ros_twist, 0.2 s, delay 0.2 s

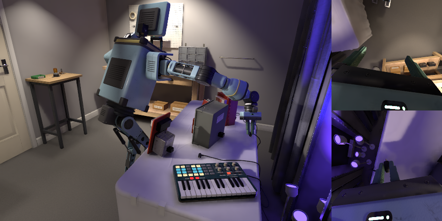R 221 -829 68, -27 -26 -93, -76 65 4, 15. L 426 188 478, 0 0 -100, 0 100 0, 110. Base. Camera -883 -1192 597, 68 65 -36, 69 -72 1

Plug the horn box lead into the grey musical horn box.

right_twist: {linear: {x: -0.026, y: 0.029, z: 0.037}, angular: {x: 0.34, y: -0.17, z: 0.60}}
right_gripper: {position: 0.000}
left_twist: {linear: {x: 0.000, y: 0.000, z: 0.000}, angular: {x: 0.00, y: 0.00, z: 0.00}}
left_gripper: {position: 0.110}
cmd_vel: {linear: {x: 0.000, y: 0.000}, angular: {z: 0.00}}
